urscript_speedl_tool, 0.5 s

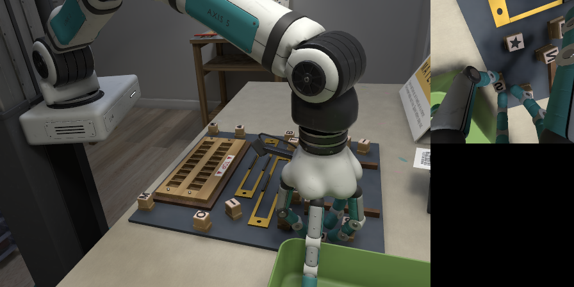R 122 362 407, 3 100 6, 100 -2 -5, 28, tips 0 -22 146, 113 -37 129, 13 18 147, -12 18 146, -110 -36 132. Base. Camera 408, -4 45 89, 100 10 0

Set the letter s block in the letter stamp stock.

speedl(in_tool([-0.001, -0.001, 0.016, -0.01, -0.01, 0.00]), a=5)
rq_move(226)
set_thumb([0.000, 0.009, 0.000])
set_index([0.000, 0.000, 0.000])
set_middle([-0.005, -0.009, 0.001])
set_ring([0.005, -0.010, 0.000])
set_little([0.000, 0.000, 0.000])
set_base([0.000, 0.000, 0.000])
